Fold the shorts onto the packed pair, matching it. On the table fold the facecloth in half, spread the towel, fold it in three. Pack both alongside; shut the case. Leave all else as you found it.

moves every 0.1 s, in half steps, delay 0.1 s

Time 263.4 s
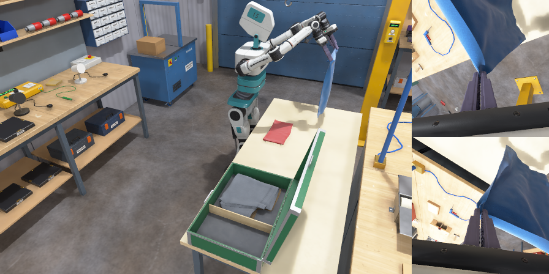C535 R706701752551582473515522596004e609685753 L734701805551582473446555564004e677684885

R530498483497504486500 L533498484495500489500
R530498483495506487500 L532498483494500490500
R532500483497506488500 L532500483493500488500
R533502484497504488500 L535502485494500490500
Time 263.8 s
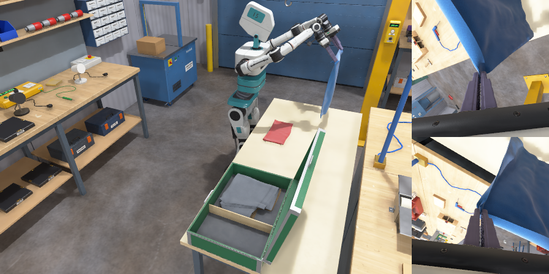C535 R712701748558576469521523595004e610687753 L741701802557576469451562561004e678685884

R534504482498504490500 L534504484494500492500
R532506478498504490500 L532504483496500491500
R531506481498504490500 L532506483495500489500
R532506483497504488500 L534506484494500490500
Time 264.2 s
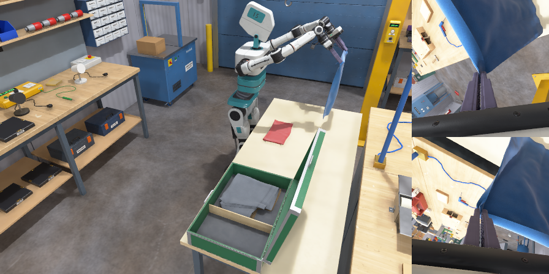C535 R720702744562571467525522594004e612689754 L748702798562571467455567559004e679687882

R534506484498502490500 L534504484494500492500
R534504482498502490500 L534504484494502492500
R531504481498504490500 L534506482495502489500
R531506481498504490500 L533506484495500489500
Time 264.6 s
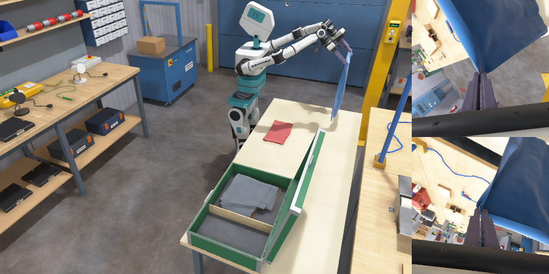C535 R727703740567566465528521594004e615691755 L756703794566566464459572557004e679690879

R530504483498504490500 L531504485494500492500
R517502489 L520502490496500495500
hold
R499500498
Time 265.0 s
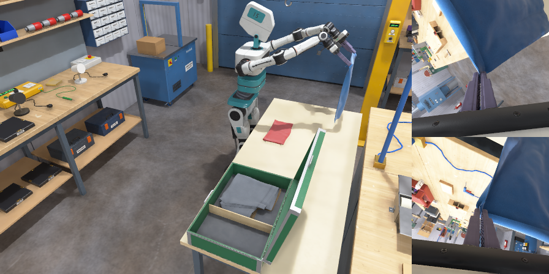C535 R732704737569562463531521593004e617693756 L761705792569562463463575555004e680692877

hold
hold
R500498500499502498500
hold
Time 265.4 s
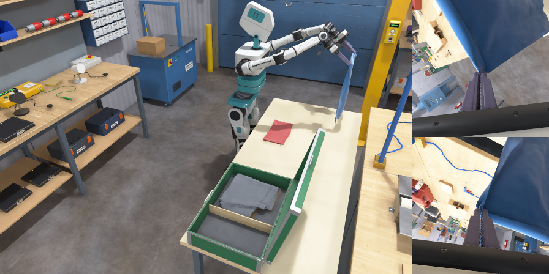C535 R732704737569562463531521593004e617693756 L761704792569562463463575555004e680692877

R498500501 L499500503
R493514503502500504500 L493514505501500502500
R487530505503500507500 L489528509502500506500
R483536507502500510500 L487536510506500508500
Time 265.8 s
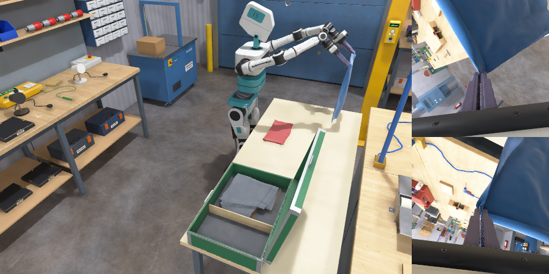C535 R731706738569563463531521593004e616694755 L760706792569563463462574555004e680693878

R480536510502498510500 L482536509506500508500
R477534512501498508500 L477536512503500507500
R471532514502498510500 L472534516504500509500
R469532515502498510500 L471532519504500509500
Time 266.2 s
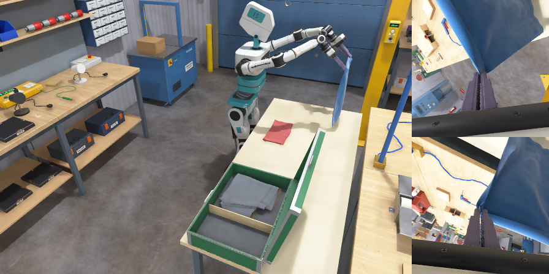C535 R726714740565568465528522594004e614696751 L755714795565568465458570558004e682694882

R470532517504498509500 L470530517504500509500
R470532517504498509500 L470532517506500508500
R469532515502498510500 L469532515506500508500
R469532515502498510500 L470532517506500508500
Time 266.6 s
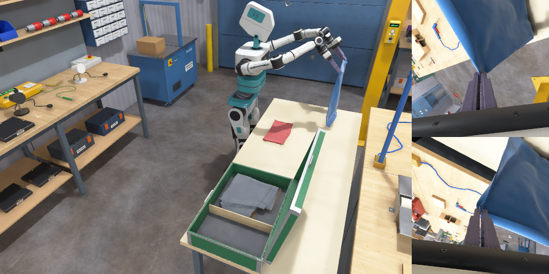C535 R720721744561573468524521595004e611697746 L749721798560573467454565560004e684696887

R469532515502498510500 L470532517504500509500
R470532517503496512500 L470532517505500511500
R470532517503498512500 L470532517506500510500
R470532517502498510500 L470532517506498508500
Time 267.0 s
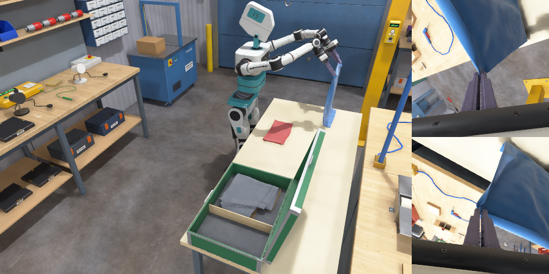C535 R713728747556577470521521595004e609699742 L742728802556577470450560562004e686697891

R470532517502496510500 L468532517506500508500
R469532515504496509500 L470532517504500509500e502500514
R470532517504498509500 L470532517505500511500
R470532517502498510500 L469530515506500508500
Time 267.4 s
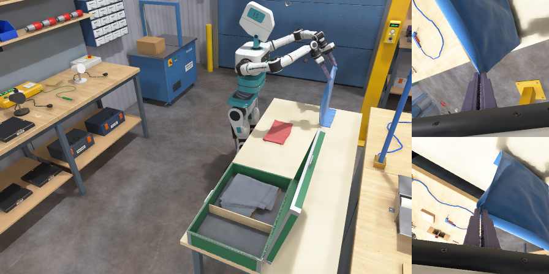C535 R707735751551582473517521596004e607700740 L736735806551581472446555564004e686698895

R469532515502496510500 L468532517506500508500
R469530515502496510500 L468532517504500509500
R470530517502498510500 L469532515505500511500
R472530516502498510500 L472530516506500508500
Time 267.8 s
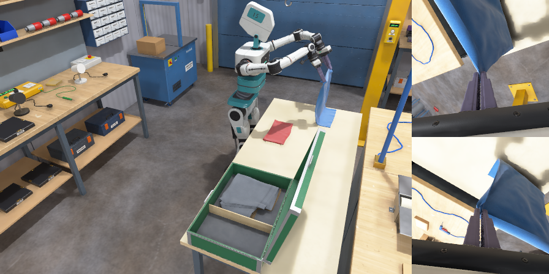C535 R700742755546585475514520597004e605702737 L729742809546585475443550565004e687700899

R474530515503496507500 L472530516505500507500
R473530513502496506500 L473530513502500506500
R473530513502496504500 L473530513502500506500
R474530515500496506500 L473528513504500505500
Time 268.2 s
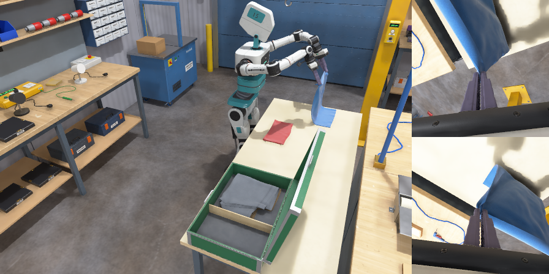C535 R694748758543588477511520597004e603704735 L723748812542588477441546567004e688702901

R474528515500498506500 L474528515504500505500
R474528515502498506500 L474528515502500506500
R474530515502496506500 L474530515503500507500
R473530513500496506500 L471530514
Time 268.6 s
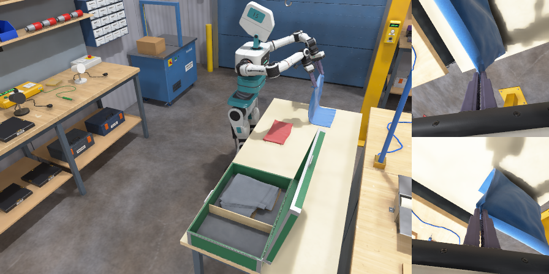C535 R689754761540589479509519598004e601707733 L718754815540589478440543567004e688704904

R473530513500496506500 L471530514502500506500
R472528516502496506500 L474528515505500507500
R472528516502498506500 L474528515505500507500
R473530513502498506500 L473530513502500506500
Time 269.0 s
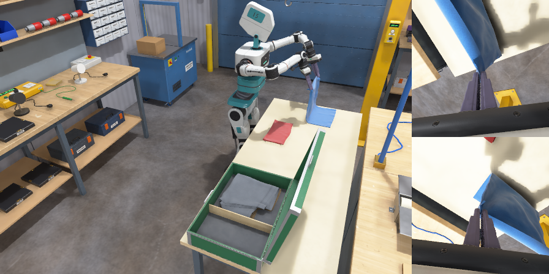C535 R682761765537591481505518598004e600709731 L711761819536591481438539569004e689706906

R473530513500496506500 L474530515502500506500
R474528515500496506500 L474528515505500507500
R474528515502496506500 L471528514505500507500
R473530513502496506500 L471530514502498506500
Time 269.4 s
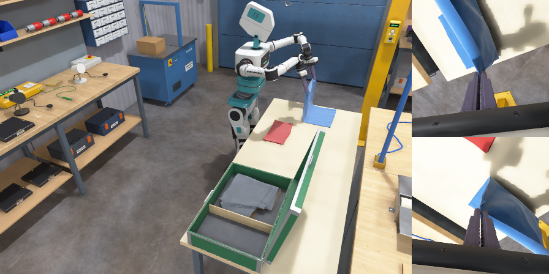C535 R677768768533593482503518598004e599711730 L706767822532593483437535569004e689708908

R475528513502498506500 L476528514502500506500
R486516508502498504500 L486516508
L494504502
R498500501
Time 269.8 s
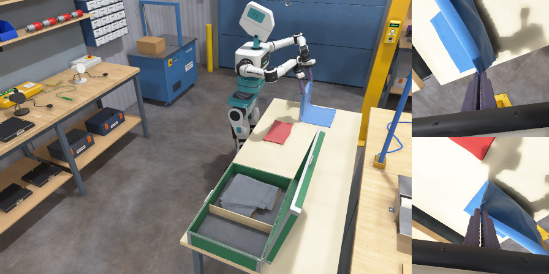C535 R673772770531594484501517599004e598713729 L701772824530594484436533570004e690710910

L500500500
R500500500
hold
hold
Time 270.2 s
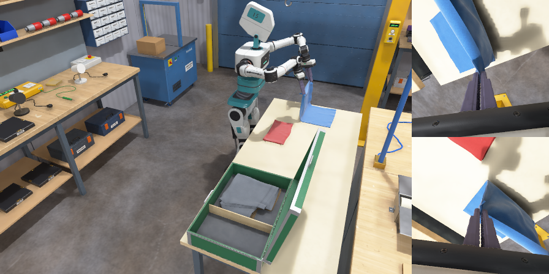C535 R672772770531594484501517599004e598713729 L701772824530594484436533570004e690710910

hold
hold
hold
hold
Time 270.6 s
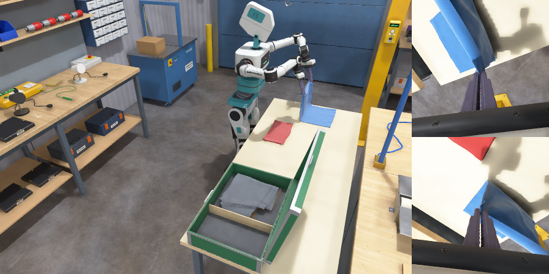C535 R672772770531594484501517599004e598713729 L701772824530594484436533570004e690710910

hold
hold
hold
hold
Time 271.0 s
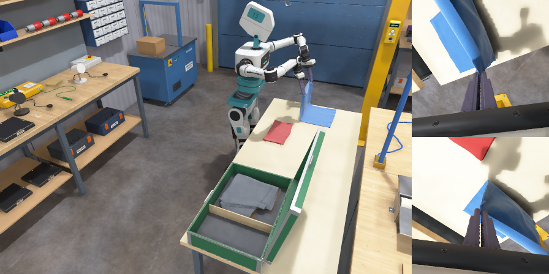C535 R672772770531594484501517599004e598713729 L701772824530594484436533570004e690710910

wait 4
R490512506501498502500 L488512507e498496501
R477524512500496504500 L477524512503498503500
R471530514500496504500 L474528515
R472530516502498504500 L472530516502500504500
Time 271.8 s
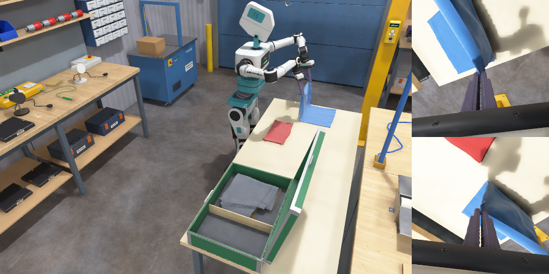C535 R670775771530594484499517599004e597714728 L699775825530594484436532570004e689710910

R474528515502498504500 L472530516502500504500
R474528515502496504500 L474530515502500506500
R471530514502496504500 L474530515
R471530514502496504500 L474530515502500504500
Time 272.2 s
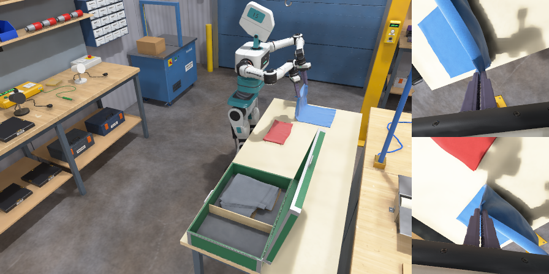C535 R664781775528595485497516599004e596717727 L693781829527595485435530570004e690713912

R473528513500496504500e500504500 L472530516503500503500
R473528513500496504500 L474528515503500503500
R474528515502498504500 L474528515502500504500
R472530516502498504500 L472530516502500506500
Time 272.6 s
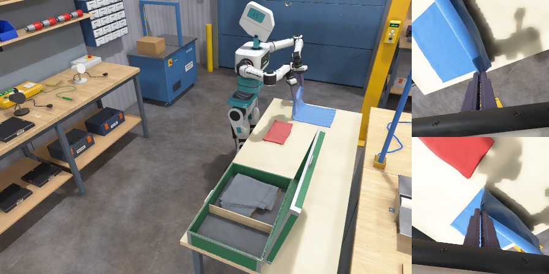C535 R658787778526596486494516599004e596719727 L687787832526596487435528570004e690715913

R471528514502496504500 L474530515
R473528513502496504500 L474528515502500504500
R473530513502496504500 L472528516
R474528515500496504500 L474530515503500503500
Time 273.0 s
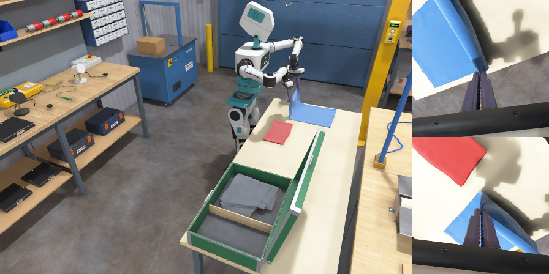C535 R652794781524596488492514599004e596722726 L681794835523596487434525571004e690718914

R472528516500498504500 L474530515
R471530514500498504500 L474530515502500504500
R471530514502496504500 L470530517502500504500e501510502
R470530517 L470530517e502506499
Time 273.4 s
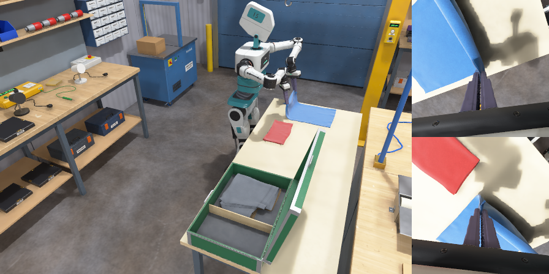C535 R646800784521597488490514598004e596725727 L676800839522597488434524571004e691722914

R470530517501496502500 L470528517502500504500e500514500
R470530517e506514504 L468530517e502518499
R470530517501496502500 L471532519
R470528517502496504500 L470530517503500501500
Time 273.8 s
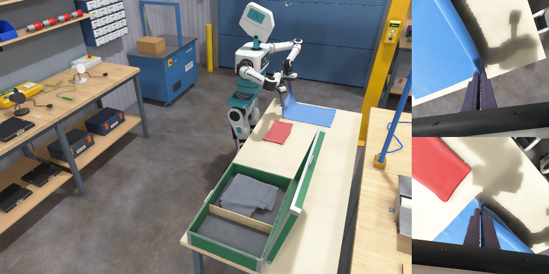C535 R640807788520597489487514598004e597729727 L669807842520597489433522571004e691725914

R468532517 L470530517503500503500
R470530517501498502500 L470530517
R470530517499496503500 L470530517
R472530516 L470530517501500502500
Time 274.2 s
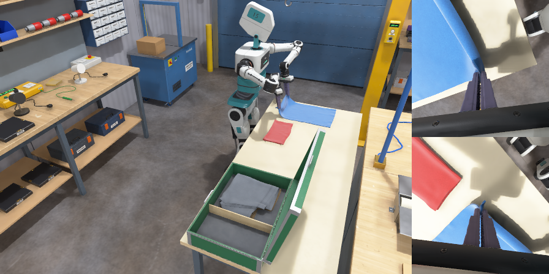C535 R633814791519598490486513598004e598734728 L663814846519598490433520571004e691729913

R471530514501498502500 L470530517
R471526514 L472528516
R473526513 L474526515
R476528514 L474528515
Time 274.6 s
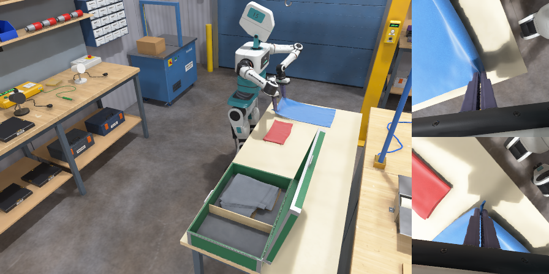C535 R627820795518598490484513598004e599739729 L656820849519598490433520571004e691735912

R473528513 L473528513
R475524513 L475524513
R484514509 L484514509
hold
